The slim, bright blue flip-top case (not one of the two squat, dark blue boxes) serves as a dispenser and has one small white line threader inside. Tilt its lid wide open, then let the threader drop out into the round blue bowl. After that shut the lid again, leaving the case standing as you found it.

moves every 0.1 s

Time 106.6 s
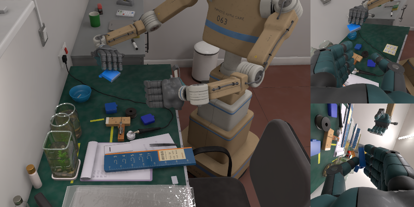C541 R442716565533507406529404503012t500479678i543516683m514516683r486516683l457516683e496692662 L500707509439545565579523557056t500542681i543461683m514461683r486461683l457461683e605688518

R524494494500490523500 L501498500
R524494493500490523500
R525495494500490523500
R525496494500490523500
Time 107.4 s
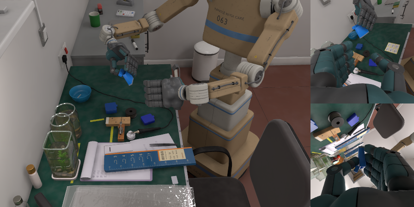C541 R465714559544540419584450521012t500479678i543516683m514516683r486516683l457516683e499695667 L500707509438546564578527556056t500542681i543461683m514461683r486461683l457461683e605688518

R526498493500490523500
R527499493501491523500
R528499493501491523500
R529500493501491523500
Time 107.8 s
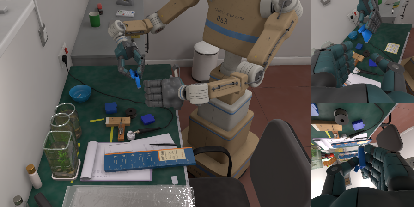C541 R476715555537556426593483533012t500479678i543516683m514516683r486516683l457516683e502699667 L500707509438546564578527556056t500542681i543461683m514461683r486461683l457461683e605688518

R530501492501491523500
R530501492502492523500
R531501492503492523500
R532502492503492523500
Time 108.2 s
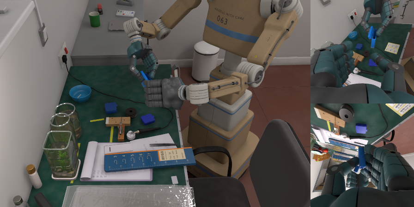C541 R487716552525568431589512543012t500479678i543516683m514516683r486516683l457516683e510707661 L500707509438546564578527556056t500542681i543461683m514461683r486461683l457461683e605688518

R532503492503493523500
R528502493503495519500
R521501494503497514500
R512500497502498508500
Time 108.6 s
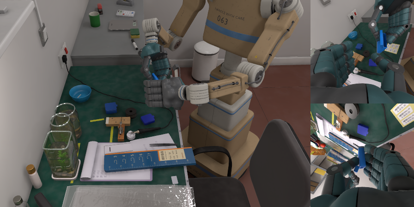C541 R499717548507576436578536552012t500479678i543516683m514516683r486516683l457516683e528718647 L500707509438546564578527556056t500542681i543461683m514461683r486461683l457461683e605688518

hold
hold
hold
hold
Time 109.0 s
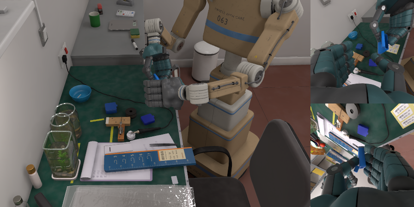C541 R501718548505577437575539553012t500479678i543516683m514516683r486516683l457516683e530718645 L500707509438546564578527556056t500542681i543461683m514461683r486461683l457461683e605688518

hold
R501499500 L503498501
L503498502
R501499500
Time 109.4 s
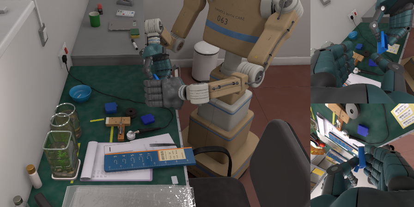C541 R501718548505577437575539553012t500479678i543516683m514516683r486516683l457516683e529718646 L500707509438546564578527556056t500542681i543461683m514461683r486461683l457461683e606689518

L502498501
hold
hold
L499499507
L495499514500500501500
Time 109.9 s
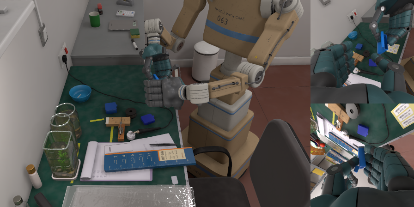C541 R501718548505577437575539553012t500479678i543516683m514516683r486516683l457516683e530718646 L500707510438546564578527556056t500542681i543461683m514461683r486461683l457461683e605689519

L492499520500501501500
L491499522500501501500
L492499523501501502500
L495499522
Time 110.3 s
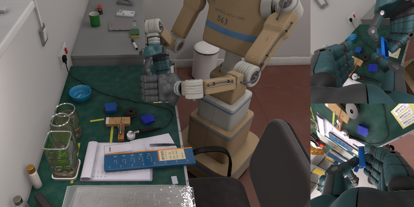C541 R500718548505577437575539553012t500479678i543516683m514516683r486516683l457516683e530718645 L495707519438544565578528555056t500542681i543461683m514461683r486461683l457461683e603692524

L502500518
L509500514
L514500510
L514500508
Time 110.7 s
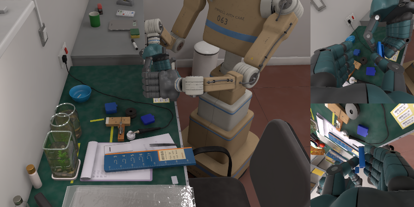C541 R501718548505577437575539553012t500478679i543516683m514516683r486516683l457516683e530718645 L498708525438544565578528556054t500541680i543461683m514461683r486461683l457461683e605697529

L514500507t500502500
L514499507
L513500507
L513501507t500503500
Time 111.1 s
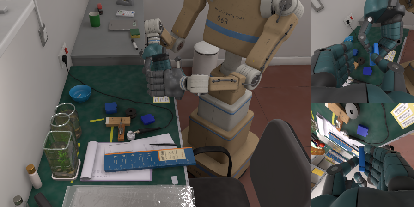C541 R501718548505578437575539553012t500478679i543516683m514516683r486516683l457516683e530718645 L503708528438544565578528556054t500540680i543461683m514461683r486461683l457461683e609702532

L511503506
L510503505t500503500
R501498500500500500500 L511499501
R501498501 L513494497t500501500
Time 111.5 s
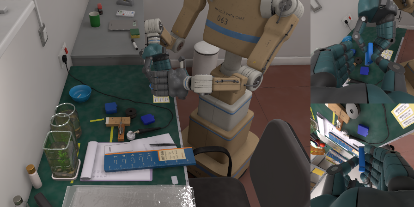C541 R500718548505577437575539553012t500478679i543516683m514516683r486516683l457516683e529718645 L507709530438544565578528556056t500543680i543461683m514461683r486461683l457461683e612705534

L512492495
L510492495t500499500
L507494497
hold
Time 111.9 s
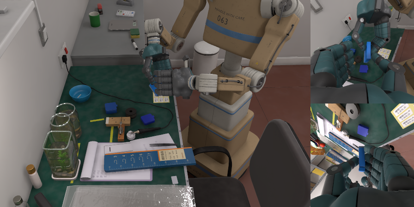C541 R500718548505577437575539553012t500478679i543516683m514516683r486516683l457516683e529718645 L511706527438544565578528556056t500543680i543461683m514461683r486461683l457461683e614705531

hold
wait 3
L501498500
Rt500514496l500491497
L501498500
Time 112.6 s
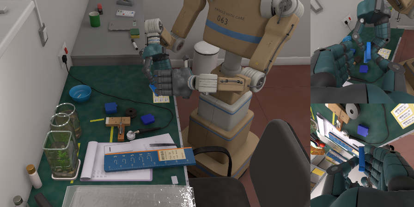C541 R500718548505578437575539553012t500478679i543515683m514516683r486516683l457515683e529718645 L511706527438544565578528555056t500543680i543461683m514461683r486461683l457461683e614705531

hold
hold
Rt500516494m500491496r500490496 L508497490
L514496479
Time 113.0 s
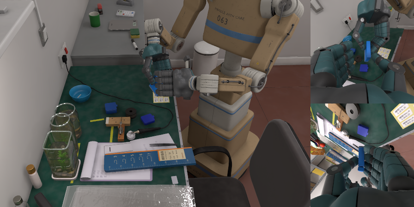C541 R500718548505577437575539553012t500477680i543515683m514515683r486515683l457515683e529718645 L512706524438544565578528555056t500543680i543461683m514461683r486461683l457461683e615705530

L520495468
R501499501500501500500 L523494464500501500500
R497504508499506497500 L521494467
R493509517498511494500 L516495476
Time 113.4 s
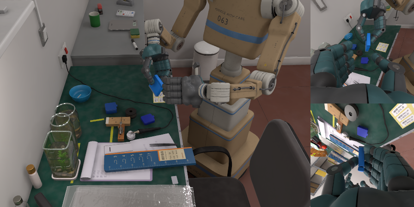C541 R499720550503577436580536548012t500477680i543515683m514515683r486515683l457515683e529719648 L521704509439544566579528555056t500543680i543461683m514461683r486461683l457461683e621700519

R488514527497516492500 L509496489
R484518532497520490500
R484520533496521489500
R484519532496521489500
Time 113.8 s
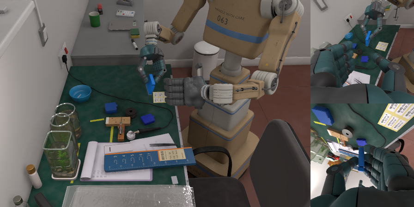C541 R493728563496573432595524520012t500477680i543515683m514515683r486515683l457515683e530718670 L522704508439544566579528555056t500543680i543461683m514461683r486461683l457461683e623698516

R484520532496521489500
R485519531496520490500
R484519531497521490500 L502499500
R484519531497521489500
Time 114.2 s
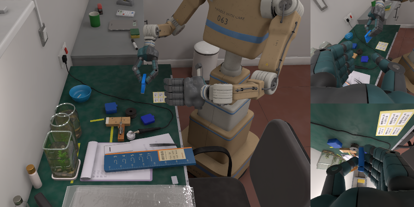C541 R486736575487571431599509492012t500477680i543515683m514515683r486515683l457515683e533713690 L522704508439544566579528555056t500543680i543461683m514461683r486461683l457461683e623698516

R485519531497521489500r500491496l500491496
R486519530497520490500
R490523521498514494500
R496527512499508497500
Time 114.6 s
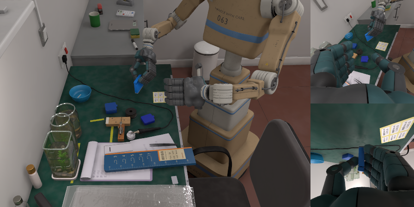C541 R479748588479570432593493463012t500477680i543515682m514515682r486515682l457515682e537709702 L522704508439544566579528555056t500543680i543461683m514461683r486461683l457461683e623698516

R500526504
R501522501500501500500
R502516500
R502510500m500492497r500492497
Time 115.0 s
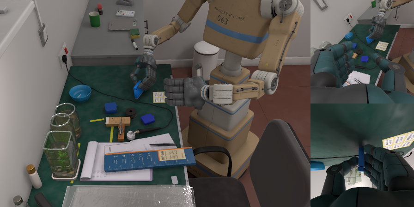C541 R479757589478570432592492462012t500477680i543515682m514515682r486515682l457515682e544713700 L522704508439544566579528555056t500543680i543461683m514461683r486461683l457461683e623698516

R501506501
R501504501
R501504501
hold
hold
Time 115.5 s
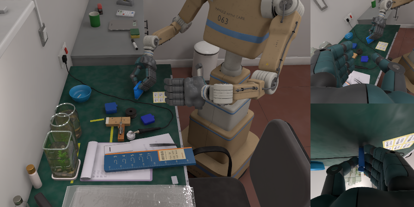C541 R479758589477570432592493462012t500477679i543515683m514515683r486515683l457515682e545713699 L522704508439544566579528555056t500543680i543461683m514461683r486461683l457461683e623698516

hold
R501502501t500512496i500494498m500494498r500494498l500492497
R501500501t500504499i500498499m500498499r500498499l500497499
Rt500499500i500501500m500501500r500501500l500501500
R501500501t500499500i500501500m500501500r500501500l500501500
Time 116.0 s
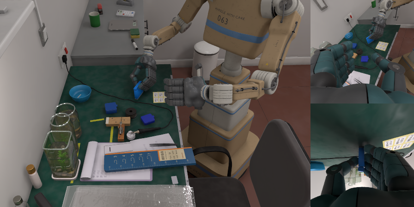C541 R479758589478570432592492462014t500476680i543516683m514516683r486516683l457516683e544713699 L522704508439544566579528555056t500543680i543461683m514461683r486461683l457461683e623698516

Rt500498500i500502500m500502500r500502500l500502500
Rt500498500i500502500m500502500r500502500l500502500
Rt500494500i500508500m500508500r500508500l500507500
Rt500486500i500516500m500516500r500516500l500514500
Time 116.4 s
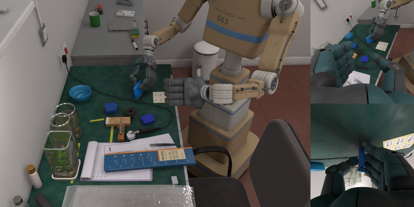C541 R479758589478570432592492462018t500474680i543518683m514518683r486518683l457518683e544713699 L522704508439544566579528555056t500543680i543461683m514461683r486461683l457461683e623698516

Ri500519501m500516501r500515501l500515501
Rt500492501i500518500
Ri500513500
R501497500i500507500m500501500r500501500l500501500
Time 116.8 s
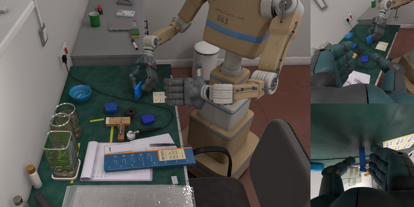C541 R479758589478570433592492462046t500463680i543535683m514535683r486535683l457535683e544713699 L522704508439544566579528555056t500543680i543461683m514461683r486461683l457461683e623698516

R501492500i500501500
R500486500i500499500m500499500r500499500l500499500
R500479499
R500475498
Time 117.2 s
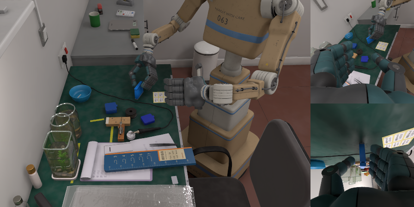C541 R479753589478570433592492462046t500463681i543534683m514534683r486534683l457534683e541711701 L522704508439544566579528555056t500543680i543461683m514461683r486461683l457461683e623698516

R500471494
R502470491
R510477486
R517487483
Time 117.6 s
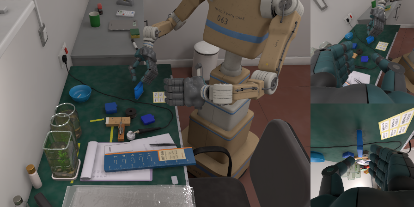C541 R480742585478570433592492462046t500463681i543534683m514534683r486534683l457534683e536710699 L522704508439544566579528555056t500543680i543461683m514461683r486461683l457461683e623698516

R517496484
R513502489
R508507494
R504508498
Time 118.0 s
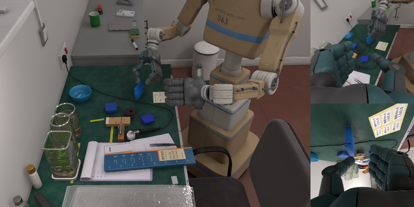C541 R485743579478570433592492462046t500463681i543534683m514534683r486534683l457534683e544717691 L522704508439544566579528555056t500543680i543461683m514461683r486461683l457461683e623698516

R502508501
R501507501
R501510501
R501513501t500499500
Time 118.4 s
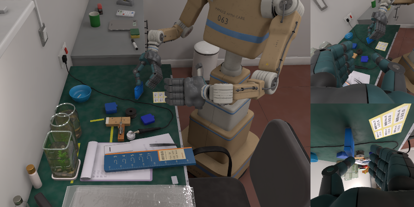C541 R485745579476569432592494462045t500464680i543534683m514534683r486534683l457534683e546718691 L522704508439544566579528555056t500543680i543461683m514461683r486461683l457461683e623698516

R502514501
R502516501
hold
Rt500498501
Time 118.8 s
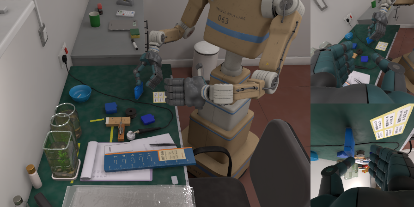C541 R486745579474569432592496462045t500464679i543534683m514534683r486534683l457534683e548719690 L522704508439544566579528555056t500543680i543461683m514461683r486461683l457461683e622698516

hold
Rt500497502
hold
R501510502
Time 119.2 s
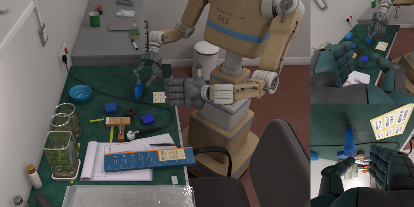C541 R486745579474569432592497461045t500463679i543534683m514534683r486534683l457534683e549719689 L522704508439544566579528555056t500543680i543461683m514461683r486461683l457461683e622698516

R501506502t500497503
R501500502
R502493503
R504487510
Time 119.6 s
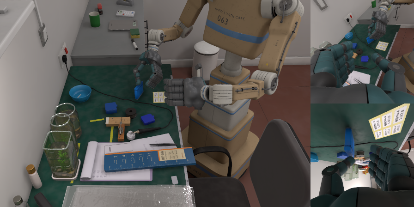C541 R486744580477570433592493461047t500461682i543534683m514534683r486534683l457534683e546718691 L522704507439544566579528555056t500543680i543461683m514461683r486461683l457461683e622698516

R508482518t500499500 L502497502500500501500
R512482526t500501499
R513484528
R511487525
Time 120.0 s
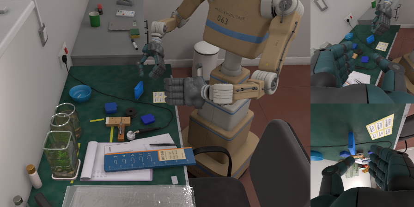C541 R491737591478570433592492462047t500462681i543534683m514534683r486534683l457534683e541708706 L522704508438544566579529555056t500543680i543461683m514461683r486461683l457461683e623698516

R508491518t500501499
R505495509
R502497503
hold
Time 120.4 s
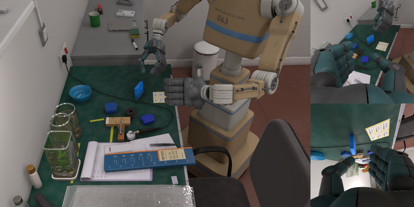C541 R492735594478570432592492462046t500463680i543534683m514534683r486534683l457534683e539701714 L522704508438544566579529555056t500543680i543461683m514461683r486461683l457461683e623698516

L502499500
R501499499
R499501493
R496503486
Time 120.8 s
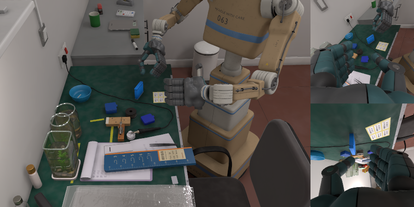C541 R491736592478570432592492462046t500463680i543534683m514534683r486534683l457534683e540703712 L522704508438544566579529555056t500543680i543461683m514461683r486461683l457461683e623698516

R493505480
R492506476
R492507475
R493508478
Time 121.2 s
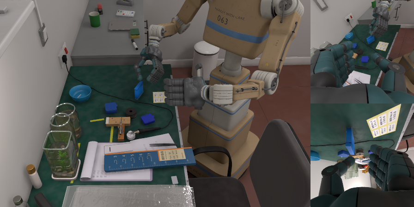C541 R487740582478570432592492462046t500463680i543534683m514534683r486534683l457534683e542714697 L522704507438544566579529555056t500543680i543461683m514461683r486461683l457461683e623698516

R497510487
R502511496
R503509500
R502508501
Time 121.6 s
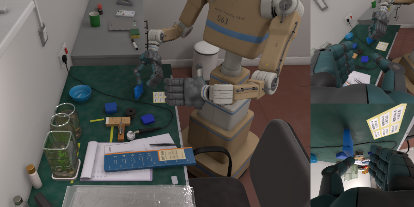C541 R487744579478570432592492462046t500463680i543534683m514534683r486534683l457534683e546718691 L522704508438544566579529555056t500543680i543461683m514461683r486461683l457461683e623698516

R501508501
R501510501
R501513501
R501516501t500498501
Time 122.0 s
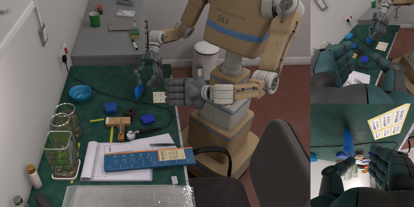C541 R487745579476569432592495462043t500465679i543534683m514534683r486534683l457534683e548719690 L522704508438543566579529555056t500543680i543461683m514461683r486461683l457461683e623698516

R501518502t500496502
R501519502
Rt500494503
Rt500493503
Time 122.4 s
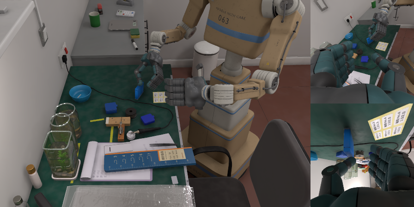C541 R487746579474568432592497462042t500466679i543534683m514534683r486534683l457534683e551720689 L523704508438543566579529555056t500543680i543461683m514461683r486461683l457461683e622698516

hold
Rt500492503
Rt500491504
R500514502t500490504
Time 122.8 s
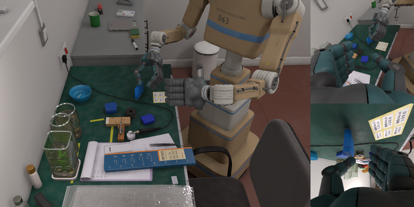C541 R487746579473568432592498461043t500465679i543534683m514534683r486534683l457534683e551720689 L522704507438543566579529555056t500543680i543461683m514461683r486461683l457461683e622698516

R500509502
R500502502t500491503
R500495503
R502489509
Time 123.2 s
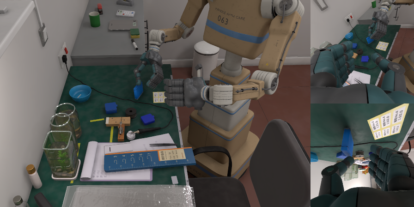C541 R487744579476570433592494461050t500458682i543534683m514534683r486534683l457534683e548719690 L522704507438544566579528555056t500543680i543461683m514461683r486461683l457461683e622698516

R506483517t500496501
R510480526t500503499
R511482531t500505498
R510486527t500506498
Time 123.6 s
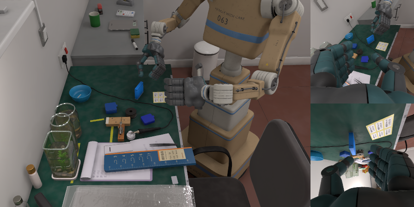C541 R491737591478570433592492462049t500459682i543534683m514534683r486534683l457534683e542708706 L522704508438544566579529555056t500543680i543461683m514461683r486461683l457461683e623698516

R507490520
R504494510
R502497503
hold
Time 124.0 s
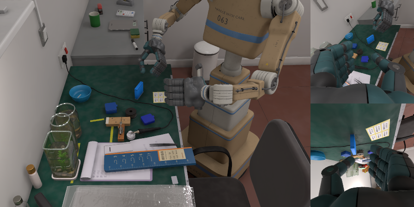C541 R492735595478570432592492462046t500462681i543534683m514534683r486534683l457534683e539701714 L522704508438544566579529555056t500543680i543461683m514461683r486461683l457461683e623698516

hold
hold
hold
hold
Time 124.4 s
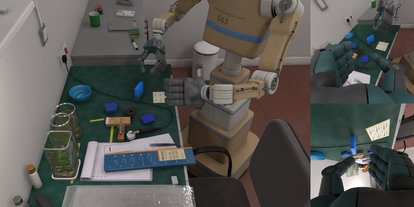C541 R492735595478570432592492462046t500462681i543534683m514534683r486534683l457534683e539700715 L522704508438544566579529555056t500543680i543461683m514461683r486461683l457461683e623698516

hold
hold
hold
hold
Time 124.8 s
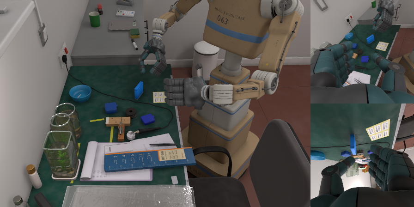C541 R492735595478570432592492462046t500462681i543534683m514534683r486534683l457534683e539700715 L522704508438544566579529555056t500543680i543461683m514461683r486461683l457461683e623698516

hold
